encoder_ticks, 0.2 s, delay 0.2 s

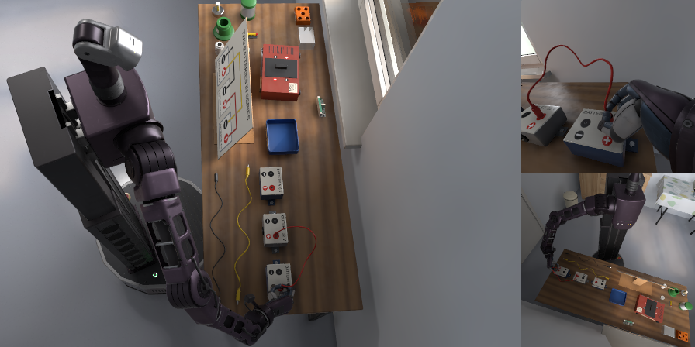R joints -22 67 -29 51 22 52 101, 295 -496 75, 41 65 -64, 89 -45 10, 0, tips 17 32 88, 16 44 90, 6 38 52, -8 36 47, -18 35 42. Torso joints 727. Base. Camera 56 -622 1503, 22 31 -92, 90 -43 7
1799,2806,1723,2629,2295,2644,3192,0,17,32,88,16,44,90,6,38,52,-8,36,47,-18,35,42,727,0,0,2048

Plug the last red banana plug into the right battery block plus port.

1795,2805,1721,2630,2295,2640,3193,0,17,47,81,20,29,81,6,38,52,-8,36,47,-18,35,42,726,0,0,2048
